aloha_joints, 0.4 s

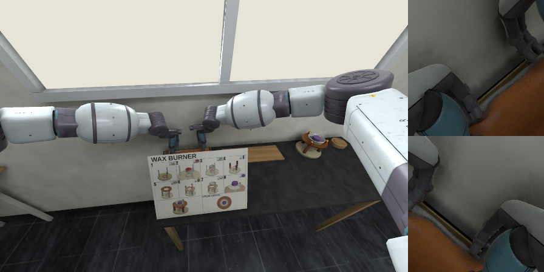R joints 108 31 -116 96 66 -51 67, 729 -48 102, -22 -1 -98, 96 18 -21, 28, tips 22 34 153, 30 82 155, 6 82 155. L joints 106 40 -114 100 63 -52 65, 712 120 97, -22 0 -98, -97 15 21, 29, tips 22 -33 154, 30 -82 155, 6 -82 154. Torso joints 532. Base. Head -5 42. Camera 158 -7 695, 74 -6 -67, -9 -100 0
[1.847, 0.696, -1.991, 1.746, 1.098, -0.912, 1.135, 0.24, 0.022, -0.033, 0.154, 0.030, -0.082, 0.155, 0.006, -0.082, 0.154, 1.880, 0.546, -2.026, 1.669, 1.150, -0.891, 1.168, 0.24, 0.022, 0.034, 0.153, 0.030, 0.082, 0.155, 0.006, 0.082, 0.155, 0.532, 0.000, 0.000, 0.000, -0.087, 0.733]

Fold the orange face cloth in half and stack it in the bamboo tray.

[1.899, 0.726, -1.980, 1.815, 1.088, -0.954, 1.159, 0.30, 0.022, -0.030, 0.154, 0.030, -0.085, 0.155, 0.006, -0.085, 0.154, 1.934, 0.574, -2.016, 1.737, 1.149, -0.927, 1.192, 0.31, 0.021, 0.030, 0.153, 0.030, 0.086, 0.155, 0.006, 0.087, 0.155, 0.531, 0.000, 0.000, 0.000, -0.087, 0.733]
